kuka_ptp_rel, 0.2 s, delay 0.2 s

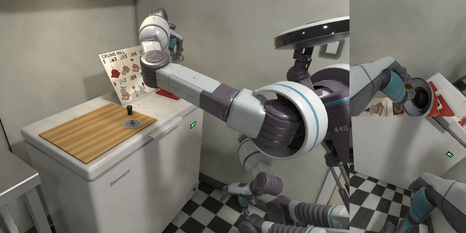R joints 93 -2 -131 130 -164 115 -44, 249 131 521, 0 0 -100, 100 9 1, 119, tips 21 -14 152, 30 130 154, 6 130 154. L joints 136 23 -76 60 109 -78 -34, 913 17 1083, 1 -1 -100, -29 96 -1, 16, tips 29 -38 153, 34 -73 155, 7 -77 153. Torso joints 267. Base. Camera -236 824 1428, 72 -51 -47, -57 -82 1

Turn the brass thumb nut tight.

L: PTP_REL {A1 -0.12, A2 -0.12, A3 0.24, A4 -0.34, A5 0.24, A6 -0.18, A7 -0.65}
L: GRIP(0.4)
L: SET_thumb({thumb_x -0.9, thumb_y -0.4, thumb_z 0.0})
